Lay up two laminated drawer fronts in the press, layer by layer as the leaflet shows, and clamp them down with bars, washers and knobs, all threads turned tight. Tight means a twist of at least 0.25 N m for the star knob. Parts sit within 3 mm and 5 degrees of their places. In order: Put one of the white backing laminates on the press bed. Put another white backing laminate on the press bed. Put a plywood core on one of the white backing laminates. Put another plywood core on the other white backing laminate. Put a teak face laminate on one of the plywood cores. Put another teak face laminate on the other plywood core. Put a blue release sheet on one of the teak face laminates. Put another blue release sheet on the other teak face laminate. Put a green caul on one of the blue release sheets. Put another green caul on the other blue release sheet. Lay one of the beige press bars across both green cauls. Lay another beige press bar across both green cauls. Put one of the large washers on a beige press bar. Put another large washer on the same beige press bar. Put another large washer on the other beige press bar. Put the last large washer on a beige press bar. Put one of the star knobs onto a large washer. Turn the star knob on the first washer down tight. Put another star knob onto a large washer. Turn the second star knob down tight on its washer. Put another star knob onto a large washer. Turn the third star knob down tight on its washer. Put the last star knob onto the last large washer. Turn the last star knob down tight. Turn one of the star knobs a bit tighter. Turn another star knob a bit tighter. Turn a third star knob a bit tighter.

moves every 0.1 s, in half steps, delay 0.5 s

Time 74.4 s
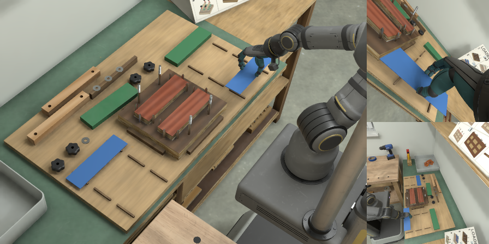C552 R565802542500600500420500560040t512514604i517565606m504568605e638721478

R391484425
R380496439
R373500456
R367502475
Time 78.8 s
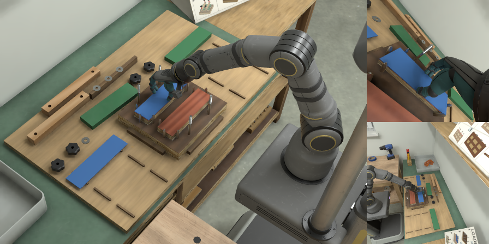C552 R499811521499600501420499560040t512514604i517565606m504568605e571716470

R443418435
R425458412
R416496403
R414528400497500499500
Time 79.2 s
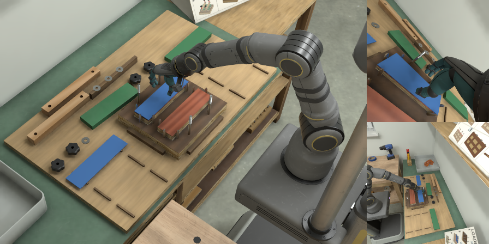C552 R497797519499600501420498560045t513510604i517569606m504568605e577713466

R415546401e430542445
R415556401e429550444
R416560403
R418562402
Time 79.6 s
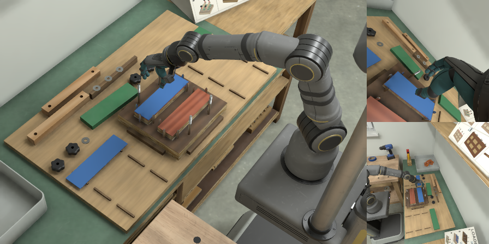C552 R489787509499600501420499560046t513510604i517568606m504569605e576713461

R419564404
R420566406498500501500
R422566411
R440570429
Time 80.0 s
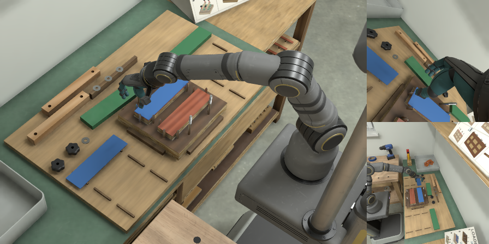C552 R475794493500600500420500560046t513510605i517568606m504569605e564721452

R460570451
R479554475
R489534487
R496514496500500500500
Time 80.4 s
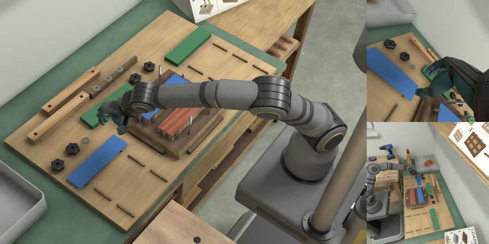C552 R459806475500600500420500560046t513510605i517568606m504569605e554733445

hold
hold
hold
R502518504
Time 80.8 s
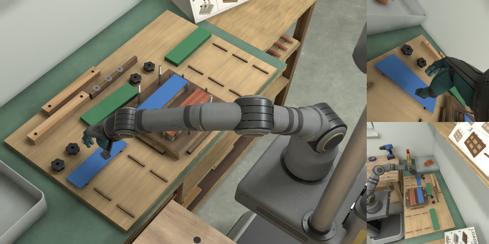C552 R454815469500600500420500560046t513510605i517568606m504569605e549741442

R502536504
R502546504
R501538502
R501524502
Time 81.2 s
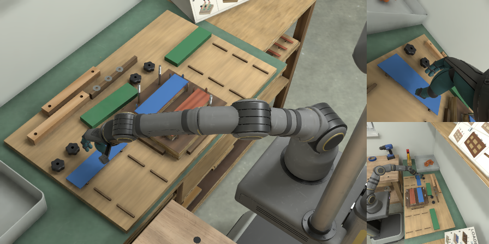C552 R454816468500600500420500560046t513510605i517568606m504569605e549742442

hold
hold
hold
Rt500506500
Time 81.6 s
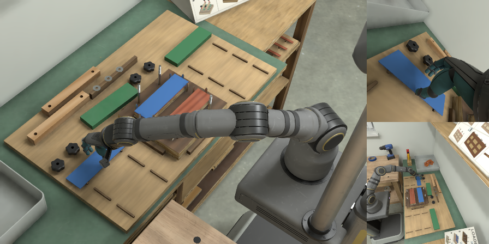C552 R454822468501600500420500560046t513510605i517568606m504569605e547744442

hold
hold
Rt500505500
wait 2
Rt500504500
hold
Rt501501500
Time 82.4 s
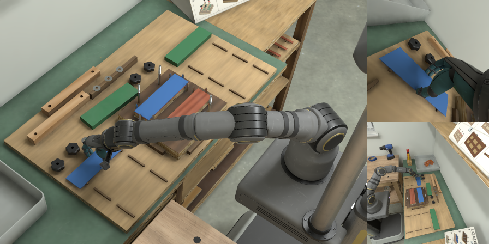C552 R454823468500600500420500560043t512513605i517569606m504569605e547745442

Rt501505500i500497500m500498500
Rt501509498i500494499m500497499
Rt501511498i500493499m500496499
R501500502
R502492504
R502476504
R499456503
R508432507498496501500
R524410517500490500500
R546396530500480500500
R566394543500474500500
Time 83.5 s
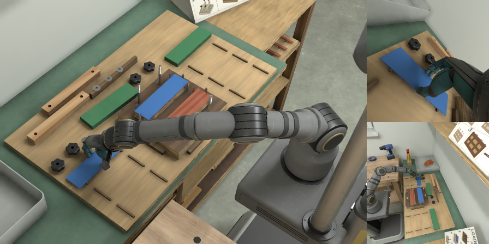C552 R454823468500600500420500560040t513514604i517566605m504568605e547744442

R582404553499468498500
R594416558499464498500
R601424564499460498500
R605432566500458500500
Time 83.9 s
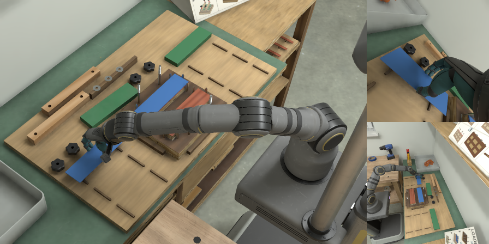C552 R457810470500600500417500556040t513514604i517566605m504569605e552735444

R608442569500468500500
R613458571500486500500
R616474572500508500500
R620490574500526500500
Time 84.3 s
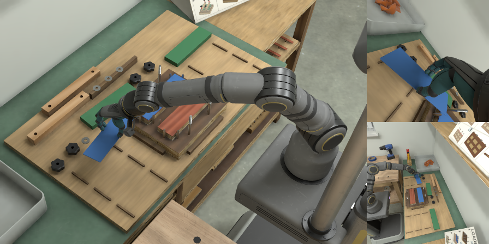C552 R469797478500600500409500542040t513514604i517566605m504569605e567719455

R620498574499540498500
R621504576499546498500
R609522571501544497500
R593550561501538497500
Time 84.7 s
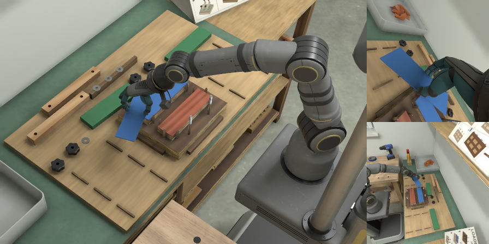C552 R486788489499600500404499528040t513514604i517566605m504569605e584710464

R566576543501528497500
R537586524
R516576510
R504552504
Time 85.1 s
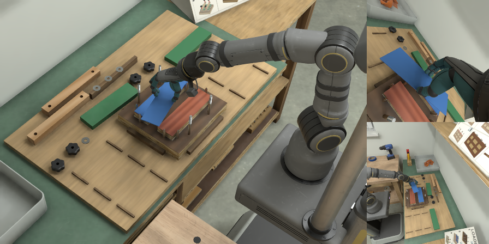C552 R508788502499600500413499550040t513514604i517566605m504569605e600708468

R501528502
hold
hold
hold
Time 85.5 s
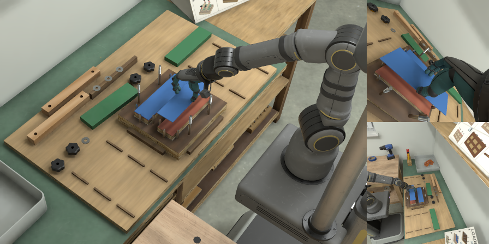C552 R516799507500600500420500560040t513514604i517566605m504569605e597708468

hold
R500506500501502502500
R501512497499502503500
R503518496
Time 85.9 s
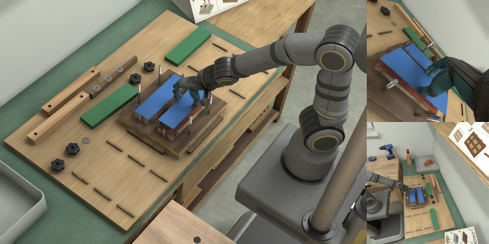C552 R516804508500600500420500560040t513514604i517566605m504569605e595709468

R502518499
R500518500
R500518500
R500518500
R500516500
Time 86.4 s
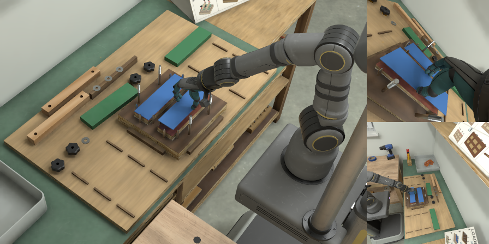C552 R516805507499600500420499560040t513514604i517566605m504569605e594709468

R501514502
R501512502
hold
hold
